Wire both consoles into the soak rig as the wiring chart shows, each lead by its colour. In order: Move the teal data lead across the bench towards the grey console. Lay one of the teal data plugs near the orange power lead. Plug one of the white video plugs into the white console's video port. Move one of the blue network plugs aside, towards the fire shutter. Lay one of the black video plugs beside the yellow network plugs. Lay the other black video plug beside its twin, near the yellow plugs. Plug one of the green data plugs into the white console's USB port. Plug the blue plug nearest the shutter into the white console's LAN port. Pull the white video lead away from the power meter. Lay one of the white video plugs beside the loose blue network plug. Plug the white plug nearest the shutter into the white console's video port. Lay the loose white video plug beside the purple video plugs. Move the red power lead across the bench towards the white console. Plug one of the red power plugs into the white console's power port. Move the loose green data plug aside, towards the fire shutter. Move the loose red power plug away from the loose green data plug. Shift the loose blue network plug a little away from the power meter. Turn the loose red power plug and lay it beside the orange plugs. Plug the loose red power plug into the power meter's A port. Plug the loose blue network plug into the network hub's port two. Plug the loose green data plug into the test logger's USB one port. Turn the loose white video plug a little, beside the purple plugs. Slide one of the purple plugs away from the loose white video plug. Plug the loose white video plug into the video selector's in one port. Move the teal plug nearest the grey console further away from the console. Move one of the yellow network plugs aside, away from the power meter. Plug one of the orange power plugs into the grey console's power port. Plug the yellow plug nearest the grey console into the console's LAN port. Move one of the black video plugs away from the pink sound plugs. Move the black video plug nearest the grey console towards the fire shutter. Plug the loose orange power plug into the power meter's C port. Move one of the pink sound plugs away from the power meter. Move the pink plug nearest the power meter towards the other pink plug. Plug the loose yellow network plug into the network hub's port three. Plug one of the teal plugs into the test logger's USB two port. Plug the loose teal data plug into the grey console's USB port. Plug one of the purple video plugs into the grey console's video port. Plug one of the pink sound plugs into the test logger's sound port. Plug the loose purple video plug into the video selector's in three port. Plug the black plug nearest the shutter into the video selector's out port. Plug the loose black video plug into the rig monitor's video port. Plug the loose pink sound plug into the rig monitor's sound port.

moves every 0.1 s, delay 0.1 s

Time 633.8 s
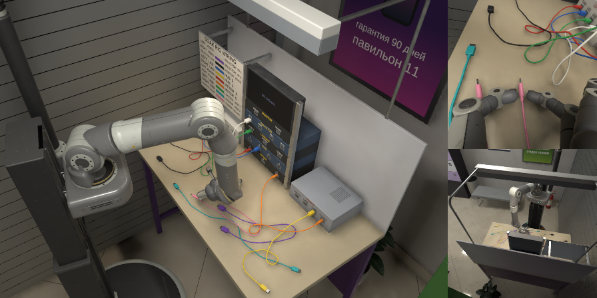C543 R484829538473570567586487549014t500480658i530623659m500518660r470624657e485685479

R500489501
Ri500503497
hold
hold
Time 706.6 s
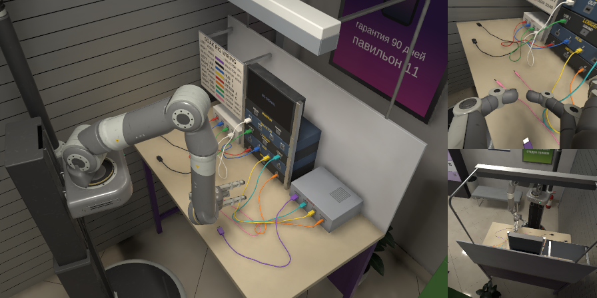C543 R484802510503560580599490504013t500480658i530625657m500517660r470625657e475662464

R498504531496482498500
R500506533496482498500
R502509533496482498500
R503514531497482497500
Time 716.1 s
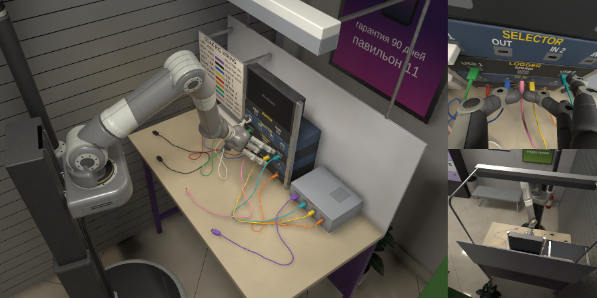C543 R532794566566568530551488415002t500485658i530594677m500511661r470594676e470660502

R503500499498501502500m500492495
R504499500496502503500i500501500r500501500
R503499503497502502500m500491495
R502500503
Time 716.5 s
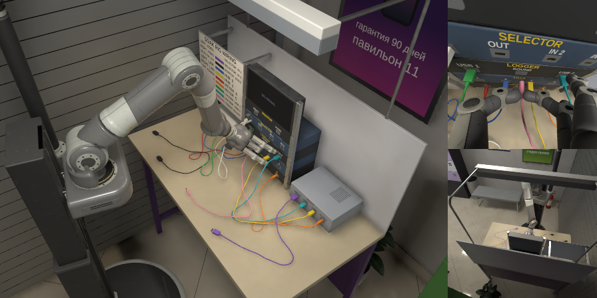C543 R533794566565571527550487414002t500485658i530594677m500511661r470594676e468659504

hold
R500500498
hold
hold
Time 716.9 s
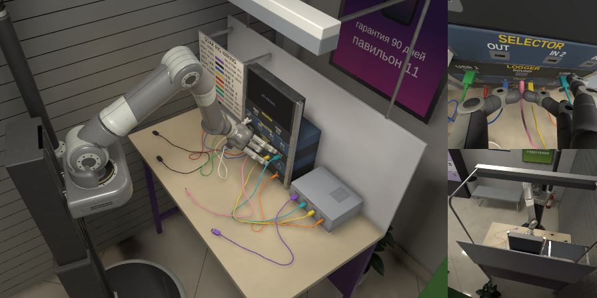C543 R534794566565571526550487414002t500485658i530595677m500511661r470594677e468658505

hold
hold
R499500500500499500500
hold
R501499500500499500500
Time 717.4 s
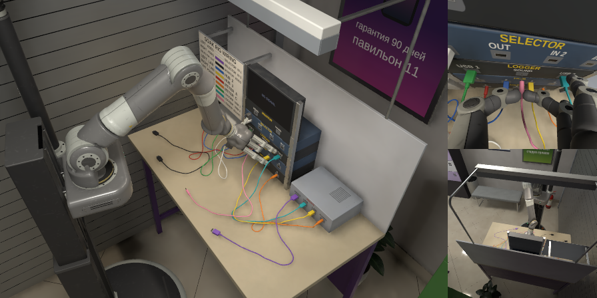C543 R534794567565571527550486415002t500485658i530595677m500511661r470594677e468658505

R502499500
R502500501
R502500501
R502500502
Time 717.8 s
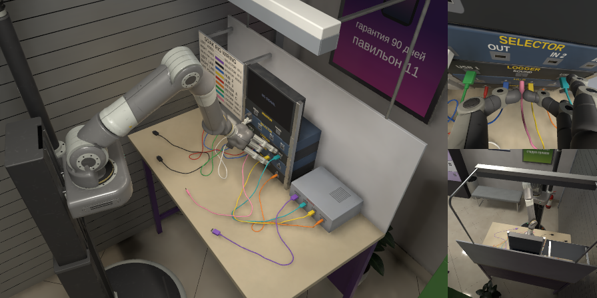C543 R534794567565571527551487415002t500485658i530595677m500511661r470594677e468658505

R502500501
R502500501
R502499501
R502499501
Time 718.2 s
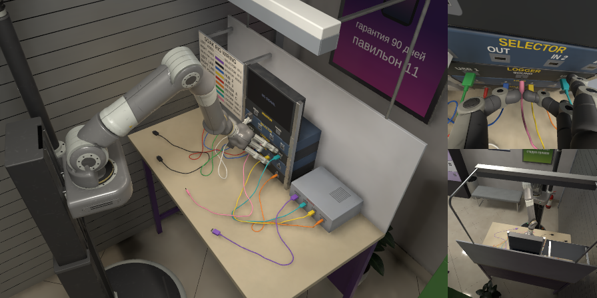C543 R535794567564571527551487415002t500485658i530595677m500511661r470594677e468659505

hold
Rt500506496m500490494
Rt500507496m500488493
Rt500508495m500487492
Rt500509495m500485491
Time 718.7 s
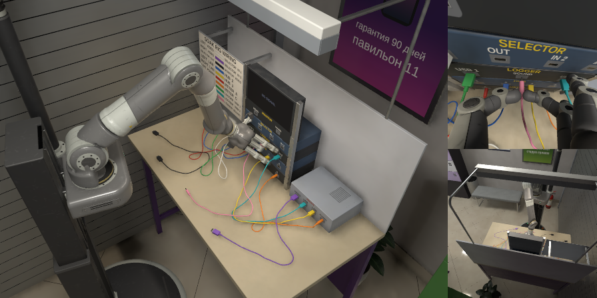C543 R535794567564571527551487415002t500485658i530595677m500511661r470594677e468659505

R501500500500500499500t500510494m500483490
R501501500503500494500m500484490
R501501500507499489500
R501500499508499488500
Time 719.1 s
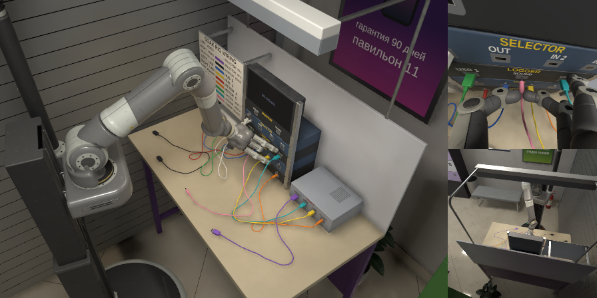C543 R535794567569567529550486415002t500486658i530595677m500511661r470594677e469660504

R501499500508499488500
R501500502505499492500
R502500502
R503500502
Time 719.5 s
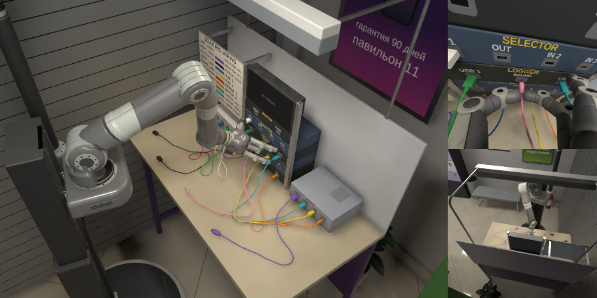C543 R535794568576554535549487414002t500486658i530595677m500511661r470594677e475668500

R504500502
hold
hold
hold
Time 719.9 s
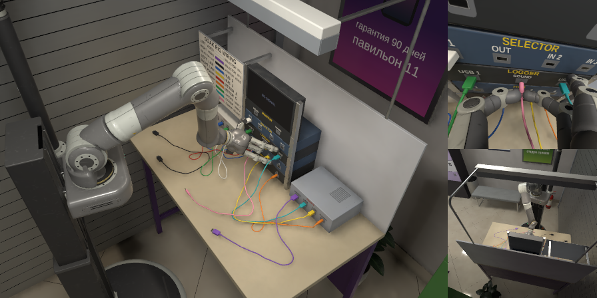C543 R536794568576554536549487414002t500486658i530595677m500511661r470594677e475668500

hold
hold
R501500500
Rt500506496i500508496m500489493r500508496
R500500500t500500498i500520488m500499497r500519490
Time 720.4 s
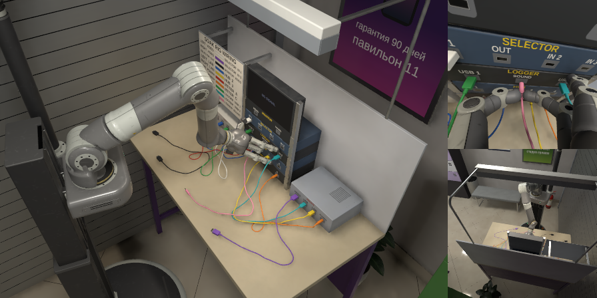C543 R536794568576554536549487414002t500486658i530595677m500511661r470595676e475668500

R500500499501500499500t500496499i500521487m500505499r500522487
R500503498504499495500t500495500i500516489m500507500r500518488
R499505497508498491500i500513490r500515488
R499506497509498490500i500509493m500503500r500517485
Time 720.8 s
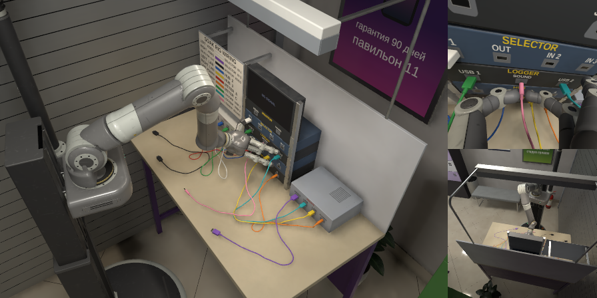C543 R536794568579548539550488414010t500482658i530617663m500516660r470615665e477670499

R499505498509498490500t500499500i500506495r500516485
R499503500506499493500
hold
Rr500501498
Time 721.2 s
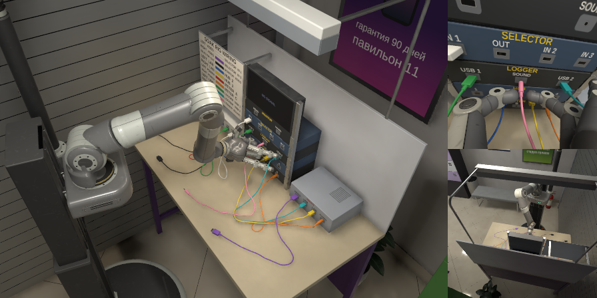C543 R536796567583535544550491414013t500481658i530624657m500517660r470632650e482682495

Rr500499501
Rt500504500m500496500r500496504
R500501500t500505500m500495500r500496505
R500501500r500495505
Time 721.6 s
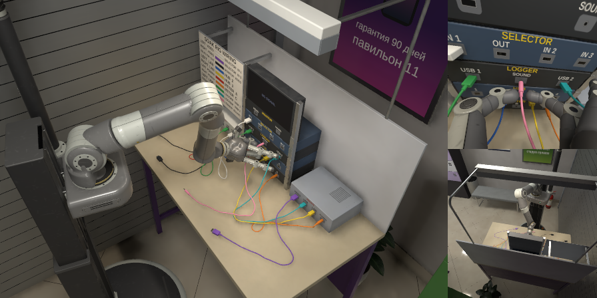C543 R536796567583534544550491414010t500482658i530625657m500515660r470629652e483682495

Rt500504500m500495500r500496504
R501500500t500499500m500495500
R502500501t500500499i500500501m500497498
Rt500505497i500495504m500492495r500498502
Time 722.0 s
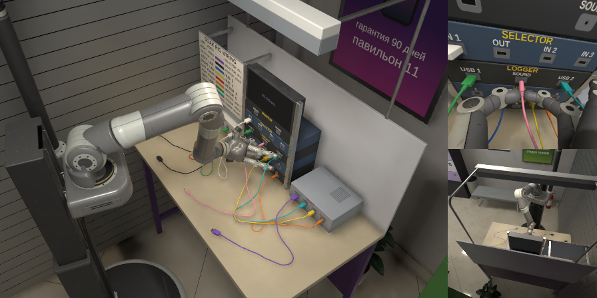C543 R536796567583534544550491414004t500484658i530625657m500511660r470624658e483683495

R503500502t500508496i500493506m500488493r500494505
R505500503t500509496i500490508m500487493r500491508
R506499503i500493505r500491507
R507499504i500496503r500492506
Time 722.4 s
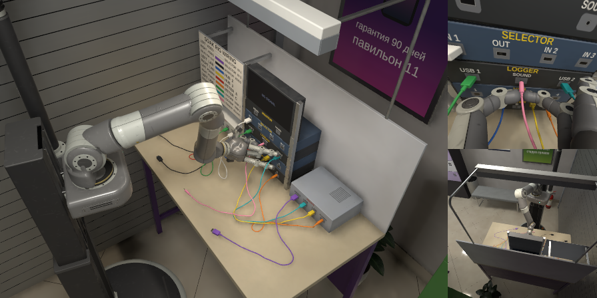C543 R537796568583534545550491414003t500485657i530612667m500511659r470617664e483683496

R508499505i500499501r500494504
R509499505i500501499
hold
hold
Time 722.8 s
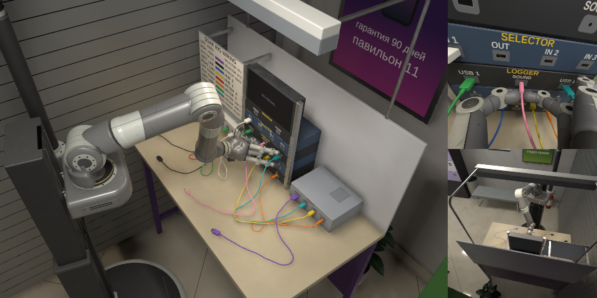C543 R538796569583534545550491414003t500485657i530608670m500511659r470605672e483683496

Ri500496502r500503498
Ri500494503
hold
Ri500494503
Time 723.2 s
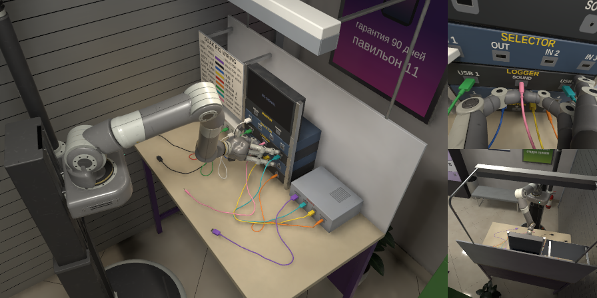C543 R538796569583535545550491414003t500485657i530604672m500511659r470604673e483683496

Ri500495503m500488494r500505497
R504500501t500504497i500503498m500493496
R502500501t500496499i500516490m500504499r500512491
R500500499t500491501i500521486m500511501r500517487
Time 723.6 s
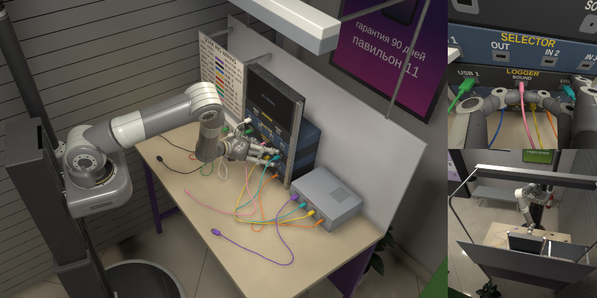C543 R538796569583534545550491414003t500484657i530602673m500511659r470608671e483683496

R497500498t500490502i500517488m500512502r500516487
R494499496t500493501i500511491m500509502
R491498495m500504501r500505496
R487496495t500499500m500501500r500505496
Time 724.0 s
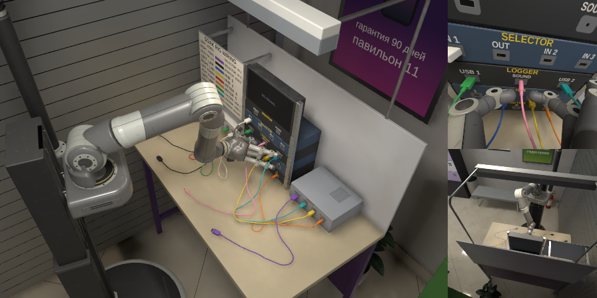C543 R536796568583534544550491414023t500476658i530623659m500522660r470621660e483682495

R484494495r500503497
R479493495
R474490494r500503497
R471486491r500505495
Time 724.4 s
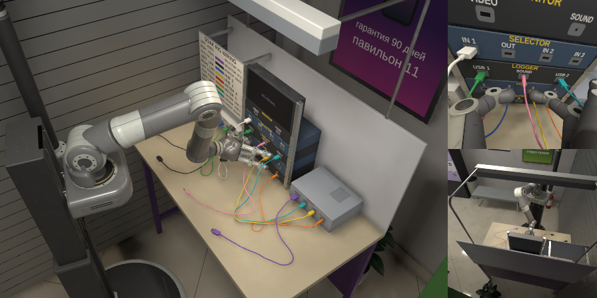C543 R528793565583535545550491414024t500475658i530625657m500523660r470621660e482680494

R472483488r500506494
R483488492r500507493
R494497498r500506494
Rr500504496
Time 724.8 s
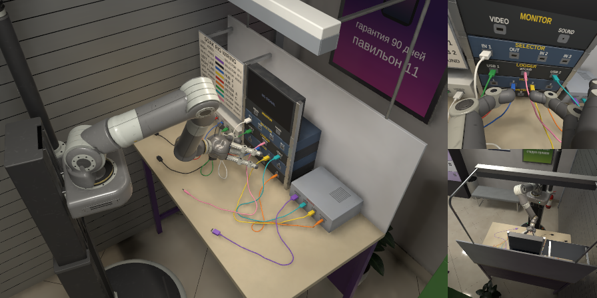C543 R518787562583535545550491414024t500475658i530625657m500523660r470624658e481675491

Rr500503498
hold
Rr500500499
R499499498
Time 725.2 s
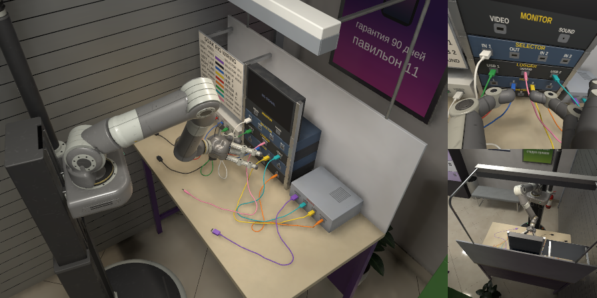C543 R518787562583534545550491414024t500475658i530625657m500523660r470625656e481675491

R492494491
R486489481500498500500
R485489474500493501500r500500501
R489492472499488502500
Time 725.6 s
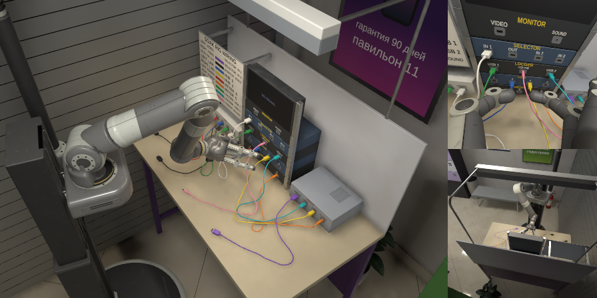C543 R514784556581535547552491415024t500475658i530625657m500523660r470624657e480673488

R496497475498484502500r500500501e488473479
R501501478497482502500e488476482
R506505479496481503500
R509507480496481503500r500501499
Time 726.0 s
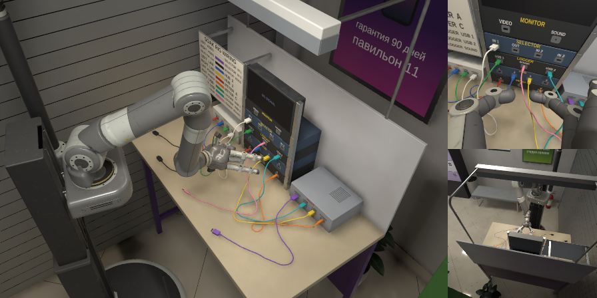C543 R512784546567539563571490430024t500475658i530625657m500523660r470623658e476662479

R510509479496481503500r500502498
R510509479496481502500
R508509479495481502500
R506509479495481502500e501501495
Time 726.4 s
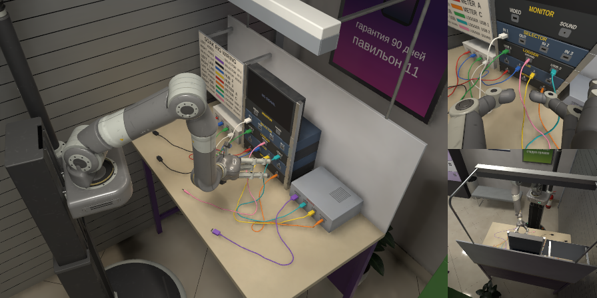C543 R516787537546545577588489454024t500475658i530625657m500523660r470623659e474659471

R505509480495481501500r500503497
R503508481495482501500
R501507480495482501500
R499507480495482500500
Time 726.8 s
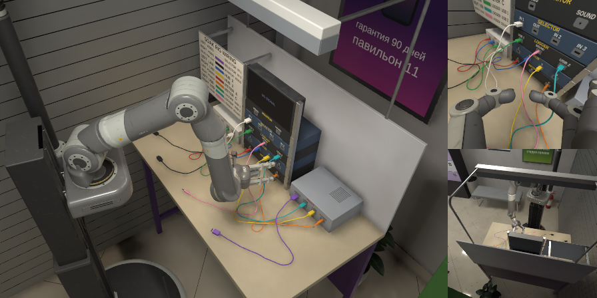C543 R517791529523551583597488481024t500475658i530625657m500523660r470622659e474660469

R497507479496482500500
R495507477496482500500
R492508474495481499500
R489508473495481499500
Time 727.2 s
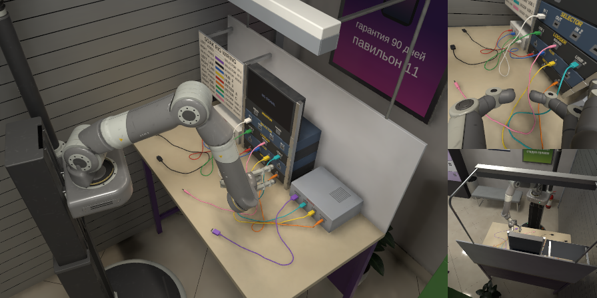C543 R514794518500556583599487509024t500475658i530625657m500523660r470622659e476664468

R488508471496482499500
R486508468496482499500
R482509465496482498500
R481510464496482498500
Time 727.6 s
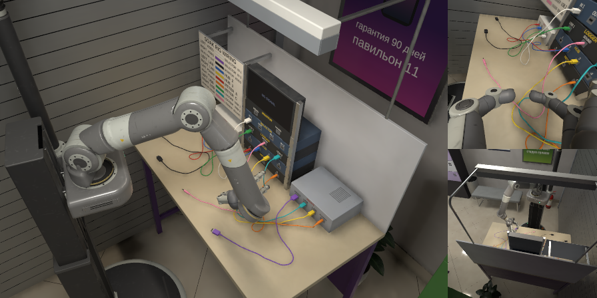C543 R508798504478562576592487537024t500475658i530625657m500523660r470622659e479668468

R481512465496482498500
R481515467497482498500
R483521471497482497500
R486528475497483497500
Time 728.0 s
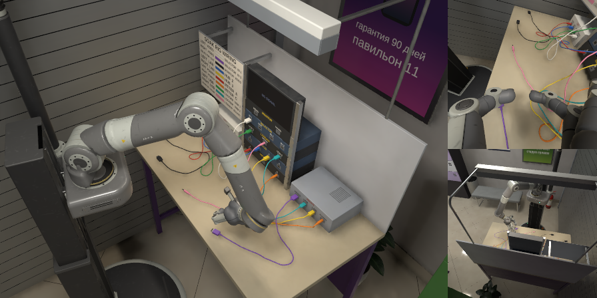C543 R499805488462566564578486561024t500475658i530625657m500523660r470622659e481672468

R490536481498489498500
R493541486498495499500
R496537491
R498527497
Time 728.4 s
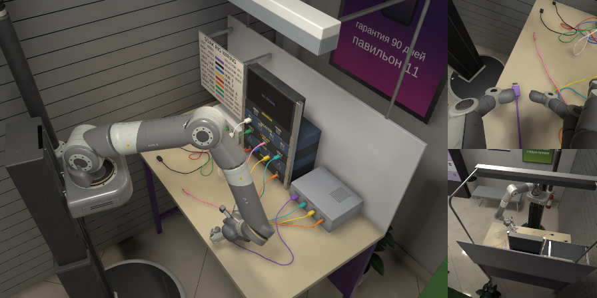C543 R494821480454569556568486572024t500475658i530625657m500523660r470622659e485685468

R500515500
hold
hold
hold
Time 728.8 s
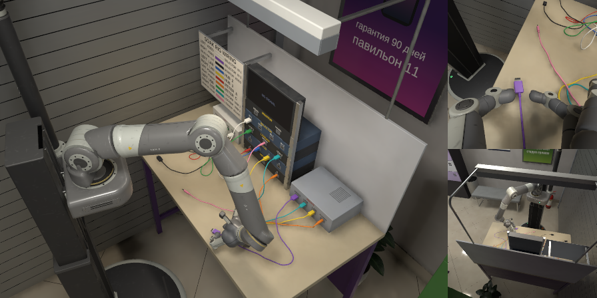C543 R495826480455569556568486572024t500475658i530625657m500523660r470622659e487692468

R496504503501499499500
R493508504501497499500
R495511503
R500511501
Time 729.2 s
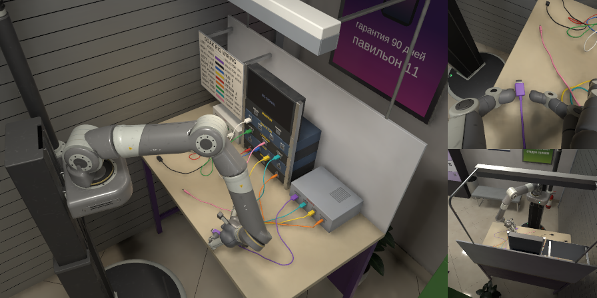C543 R493829481454569556566485574024t500475658i530625657m500523660r470622659e487693468

R501509499
R501505499
R500503500
Rr500504496
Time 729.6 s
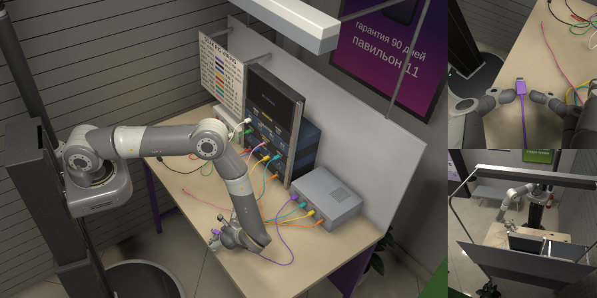C543 R493831481454569556566485574024t500476657i530625657m500523660r470623659e488696468

Rr500505495
Rr500505495
Rt500503501m500496500r500503497
R501501500t500504501m500495500r500502498
Rm500495500r500501499
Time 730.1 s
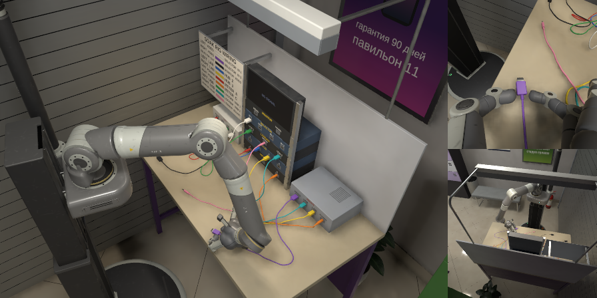C543 R493832481454569555566485574020t500477657i530625657m500521660r470624658e488696469

R501500501501500500500t500503501m500495500
R500500501t500503500m500495500
Rt500503500m500495500
Rt500500499i500499501m500497498
Rt500503498i500493506m500494497r500498502
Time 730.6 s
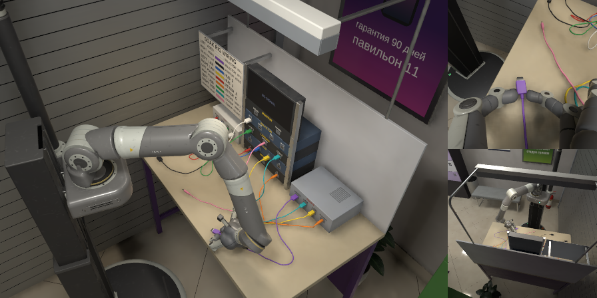C543 R493831481454569556566484574013t500480658i530625657m500516661r470622659e488696468

R500502500r500495504
R500503500t500502499i500492506m500496498r500495504
Ri500493505r500495504
Ri500493505
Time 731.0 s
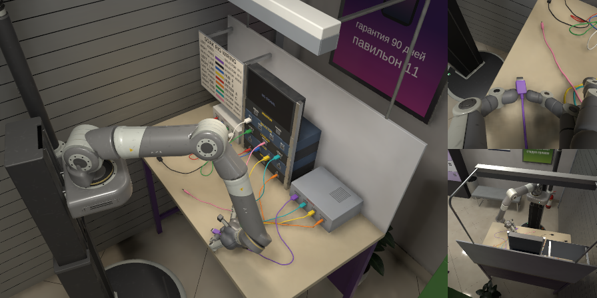C543 R493831481454569556566484573013t500480658i530616664m500516660r470619662e488696468

Ri500495504
Ri500497502
Rr500498501
hold
Ri500502499m500495498r500499500
R499501500t500505498i500501500m500491496r500499501
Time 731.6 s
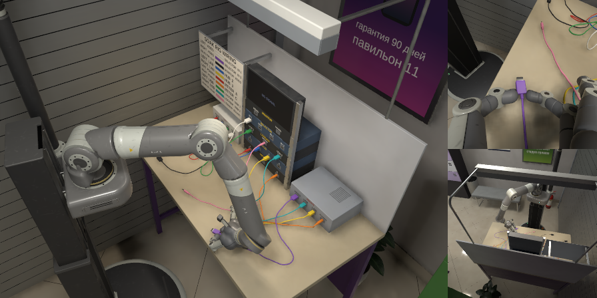C543 R493831481455569556566483573013t500480658i530610668m500516660r470618663e488696468

R499499501t500508496i500495503m500487493r500497503
R499496501i500494504m500486493r500494504
R499492501i500494504r500493505
R500485501502500504500i500493504r500492505
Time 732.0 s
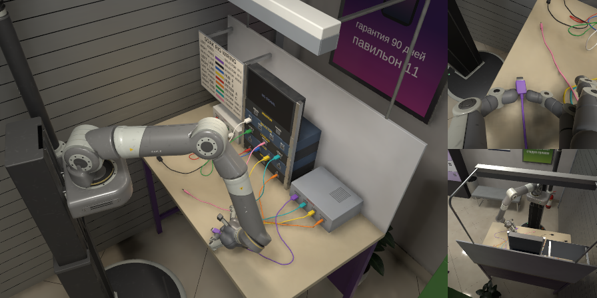C543 R493830481455569556566484573013t500480658i530607670m500516661r470614666e488695468

R501479501505500507500t500508497m500488494r500492505
R502479501508500509500t500507497m500489494r500492505
R502482502510500511500i500496502m500488493r500492505
R502485502511500513500t500508496i500496502m500487493r500493504
